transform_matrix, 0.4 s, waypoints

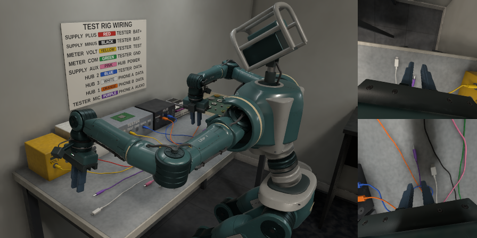R 357 -53 74, 2 -17 -98, -100 -9 -1, 20. L 357 600 75, 3 17 -98, 100 -9 1, 19. Base. Camera -307 1036 611, 53 -76 -38, -81 -59 4
right matrix: 0.083 -0.996 0.021 0.357 -0.981 -0.085 -0.174 -0.053 0.176 -0.006 -0.984 0.074; gripper: 0.020
left matrix: 0.085 0.996 0.029 0.357 0.981 -0.088 0.172 0.600 0.174 0.014 -0.985 0.075; gripper: 0.019
base: 0.000 0.000 0.000

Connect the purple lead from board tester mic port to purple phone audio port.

right matrix: 0.088 -0.996 0.023 0.356 -0.981 -0.091 -0.174 -0.052 0.175 -0.007 -0.985 0.074
left matrix: 0.098 0.995 0.031 0.357 0.980 -0.102 0.171 0.600 0.173 0.013 -0.985 0.074
base: 0.000 -0.055 -0.003
